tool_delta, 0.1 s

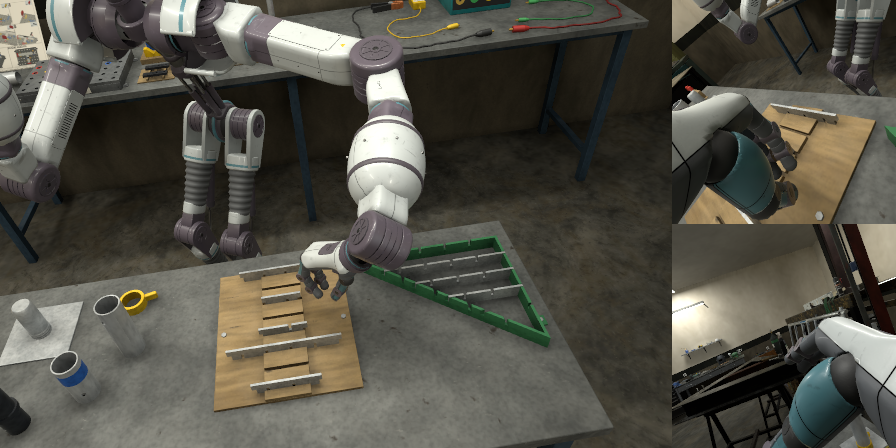R -747 403 798, 62 41 -67, -55 -38 -74, 119, tips 21 -14 152, 30 130 154, 6 130 155. L -83 808 674, -7 100 2, 88 7 -47, 13, tips 21 -41 153, 34 -74 154, 9 -75 155. Base. Camera 890, -6 68 73, 100 8 0

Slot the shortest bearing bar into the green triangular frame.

R500500500500500500500t500500500 L483486502500503520501t500500500i500501500m500500500 B500500500
